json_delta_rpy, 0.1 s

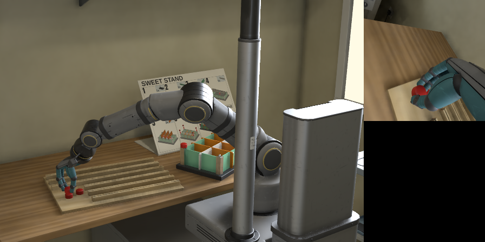R 404 455 920, -1 0 -100, 92 39 0, 17, tips 12 23 105, 18 52 106, 3 53 105. Base. Camera -1020 942 1597, 81 -50 -30, -53 -85 0

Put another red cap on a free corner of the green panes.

{"arm": {"position": {"x": 0.4, "y": -0.3, "z": 0.2}, "grip": 0.03}}
